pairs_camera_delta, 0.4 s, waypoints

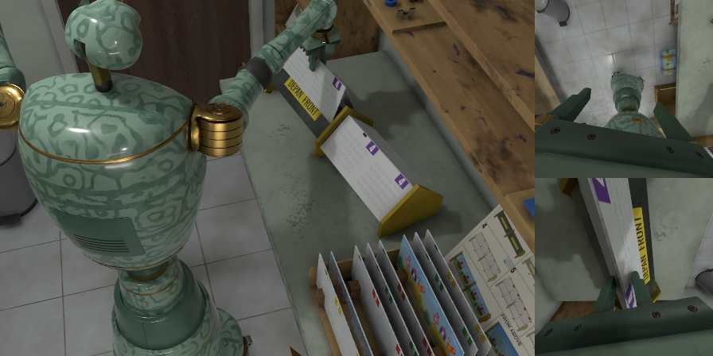R 153 -346 1862, 0 60 80, -89 36 -28, 28. L -414 -367 1631, 2 67 75, 99 11 -12, 110. Base. Camera 1357, -2 -67 -74

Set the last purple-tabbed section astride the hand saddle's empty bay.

R: position x=+4 y=+19 z=+22 rotation rx=-0.1 ry=-0.5 rz=-0.2 grip=+6 | L: position x=+2 y=-1 z=+2 rotation rx=-0.1 ry=-0.1 rz=+0.1 | base forward=+0 left=+0 turn_left=+0.0
